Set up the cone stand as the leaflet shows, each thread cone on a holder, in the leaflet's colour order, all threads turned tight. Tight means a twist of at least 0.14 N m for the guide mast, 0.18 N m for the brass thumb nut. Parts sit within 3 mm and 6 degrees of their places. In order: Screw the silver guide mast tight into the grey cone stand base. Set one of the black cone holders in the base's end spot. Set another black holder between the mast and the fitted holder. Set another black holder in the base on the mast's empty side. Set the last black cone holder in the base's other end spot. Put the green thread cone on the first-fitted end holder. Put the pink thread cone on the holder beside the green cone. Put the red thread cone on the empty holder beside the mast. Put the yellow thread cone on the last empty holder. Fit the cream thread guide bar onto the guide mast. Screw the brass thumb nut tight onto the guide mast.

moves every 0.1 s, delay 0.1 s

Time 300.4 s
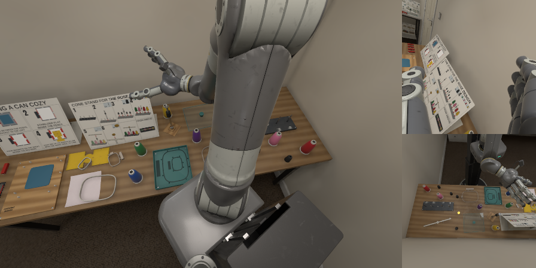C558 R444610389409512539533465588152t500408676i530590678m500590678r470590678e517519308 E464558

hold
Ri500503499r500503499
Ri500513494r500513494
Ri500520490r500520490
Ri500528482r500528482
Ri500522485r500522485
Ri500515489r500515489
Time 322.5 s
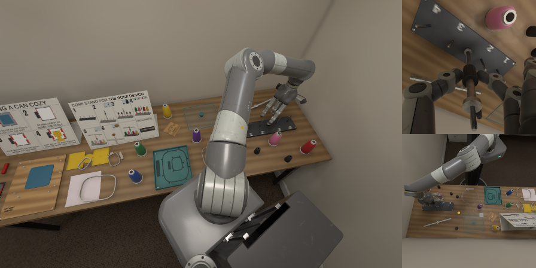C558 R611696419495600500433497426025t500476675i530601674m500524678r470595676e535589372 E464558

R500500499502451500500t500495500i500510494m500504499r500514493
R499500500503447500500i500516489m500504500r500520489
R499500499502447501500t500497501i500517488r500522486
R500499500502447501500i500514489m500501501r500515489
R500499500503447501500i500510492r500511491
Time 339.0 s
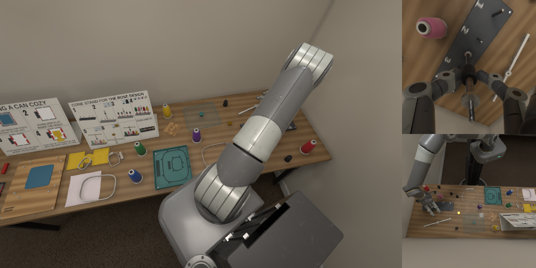C558 R611696418496600499433498575022t500477675i530624657m500522677r470624658e568573350 E464558

Rt500520492i500491508m500469486r500492507
R500499500500507500500t500523490i500492507m500466483r500490508
R500499500499519500500i500492506m500466483r500493505
R499499500499531500500t500525489i500492506m500464482r500494504
R499499500498543499500i500494504r500496503
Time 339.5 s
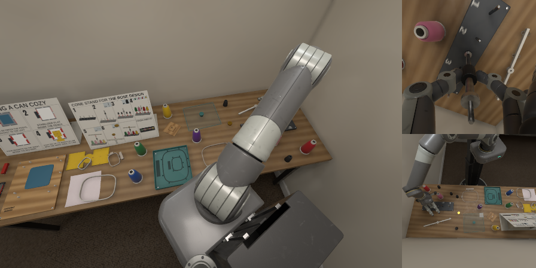C558 R611696418496600499450499587019t500478675i530613667m500520677r470611668e566573351 E464558

R499499500498549499500i500495504r500495503
R499499500498551500500
R500499500498551500500i500497502r500498501
R499499501497551500500r500497502
R499499501497551500500r500496502e489503509
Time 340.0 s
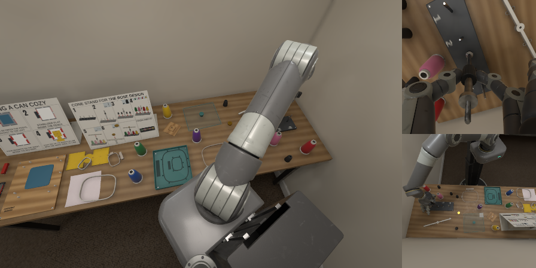C558 R611696418496600499552503586019t500477675i530606671m500520677r470606671e559573357 E464558

R499499501497551499500
R499499501498546500500
R499499501498536500500m500466483r500497501
R500499502499523500500
R500499502500510500500r500496502
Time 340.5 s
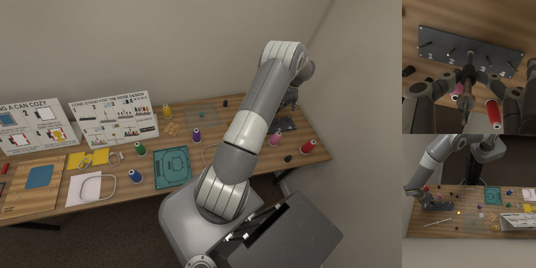C558 R611697418496600499596504526019t500477675i530606672m500519676r470600674e554575360 E464558

Rr500496502
hold
hold
R500499502499505500500
R500499502499509500500
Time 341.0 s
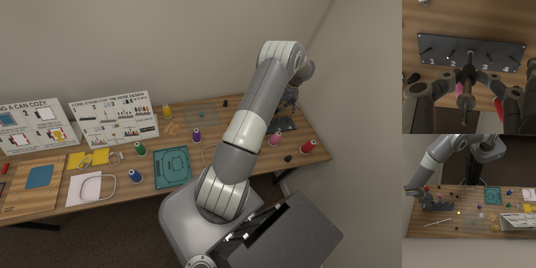C558 R611697418496600499598504521019t500477675i530606672m500519676r470596676e553575361 E464558

R500499502500511500500
R500499502500511500500
hold
R500499503500502501500
hold
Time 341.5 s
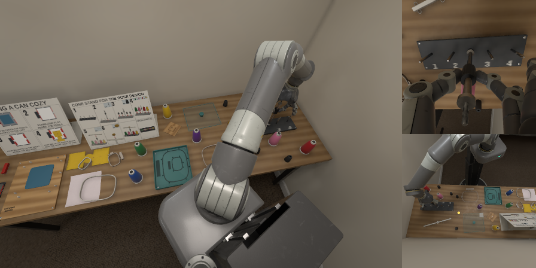C558 R611697418496600499600504508019t500477675i530606672m500519676r470596676e552575362 E464558

hold
R500498503t500514495m500482493
Rt500501500m500499500
Rt500498500m500501500
R500497502t500500499
R500490501t500499499m500500499
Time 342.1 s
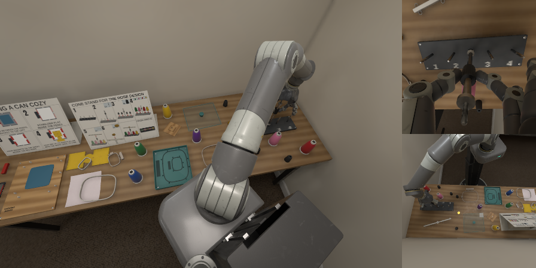C558 R611696418496600500600504507024t500475676i530606672m500522677r470596676e552575361 E464558

R500480500t500498500m500501500
R500467499t500490500i500508495m500509500r500512494
R500457499t500490500i500513490m500511501r500517490
R499451500t500493500i500514490m500509501r500521487
R498449500i500510492m500504501r500517487
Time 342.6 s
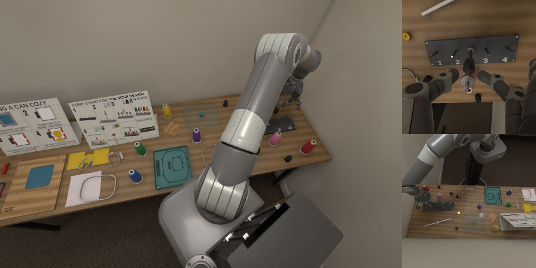C558 R611680419496600500600504507040t500467676i530614666m500530677r470608670e549565357 E464558

R496449502501502500500i500508493r500512490
R491451506503504500500
R483461510505506500500i500504497r500508493
R477474514507508500500
R470491518510510499500r500505496
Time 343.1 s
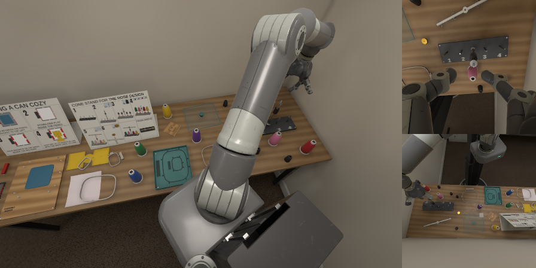C558 R604654423497600509600503498043t500466676i530625657m500532678r470623659e541551351 E464558

R466505520512511498500r500502498
R463517520512512498500
R463525520513513497500
R463530519513512496500
R463533518512512495500
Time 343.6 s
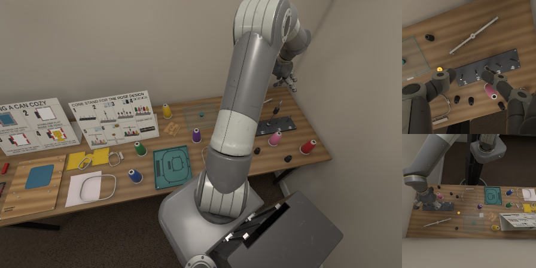C558 R586662434505595529598502478043t500466676i530625657m500532678r470624657e527544349 E464558

R463534517512512495500
R462534517512512495500
R462533517511512494500
R462533517511512493500
R461534516511512492500
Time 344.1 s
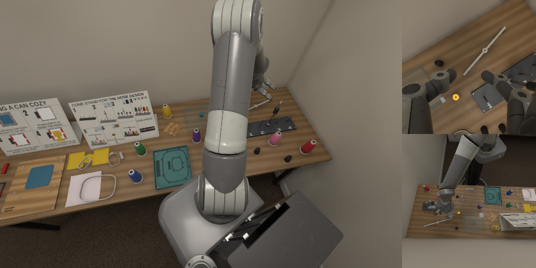C558 R564681445525585547589500454043t500466676i530625657m500532678r470625657e515549355 E464558

R461534515510512492500e467527520
R460534515510512492500e454535521
R460535515510511492500e442544519
R464537516509511491500e440553516
R470540517508510491500e449559514
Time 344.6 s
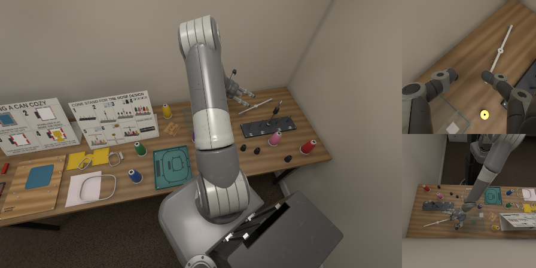C558 R545698453545572553578498437043t500466676i530625657m500532678r470625657e489570365 E464558

R481543515506508493500
R491543514504505495500
R499534511
R503523508501501499500
R502511504501500500500
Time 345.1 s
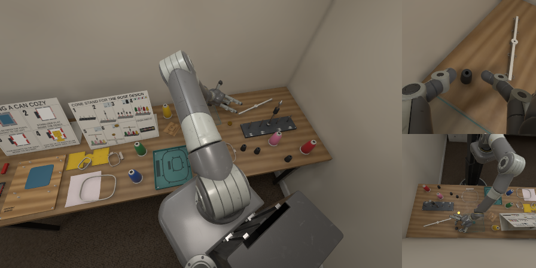C558 R539718460557563552570496428043t500466676i530625657m500532678r470625657e481594371 E464558

hold
R500500500
hold
hold
hold
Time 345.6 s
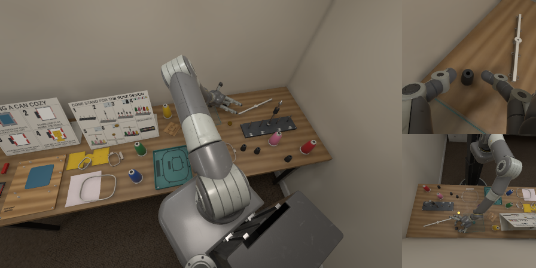C558 R539720461557563553570497429043t500466676i530625657m500532678r470625657e481595371 E464558

hold
R500501500
hold
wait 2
R501505501t500502500m500496499
R503511503t500509498i500497503m500485496r500495504
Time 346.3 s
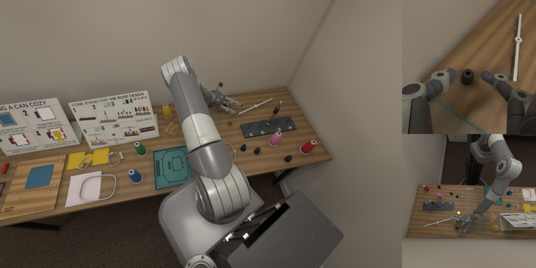C558 R539721461557563553570497429043t500466676i530625657m500532678r470625657e481596372 E464558

R505515505t500503500i500499500m500495499r500499500
R505517506t500511497i500497503m500485496r500495504
R504515505t500498501i500502498m500507502r500503497
R503510504m500507502r500503498
hold
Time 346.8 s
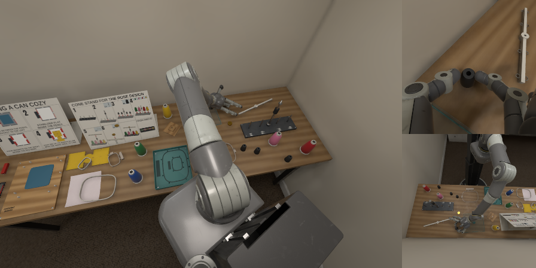C558 R541729464557563553570497428027t500473675i530623658m500522676r470622659e484605373 E464558

Ri500503497
hold
hold
Rt500504500i500503497m500496500
Rt500505500
Rm500496500
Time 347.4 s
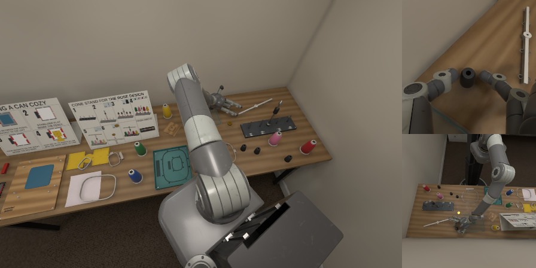C558 R542729464557563553570497429032t500471676i530622660m500527678r470625657e484605374 E464558

Rt500505500m500496500
Rt500505500m500496500
Rm500496500
Rt500499500m500499500
Rt500502499i500503497m500495498r500499501
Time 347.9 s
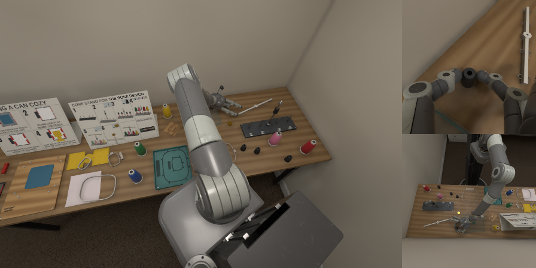C558 R542729464557563553570497429025t500476676i530621660m500524678r470625657e484605374 E464558

Rt500506498i500499500m500490497r500495504
Rt500509497i500495504m500487496r500493506
R500499500i500493506m500489496r500493506
R500491500t500509497i500494504m500488496r500492506
R500480499i500496503r500492506
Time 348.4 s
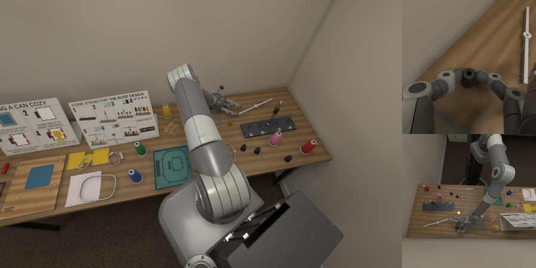C558 R542728464557563553570497429022t500476675i530612667m500521677r470617664e484603373 E464558

R502467497i500496502r500492506
R504459492500501500500i500494504r500492505
R510461481i500496502r500492505
R517468470500502500500i500494503
R521479462r500494503e501469490
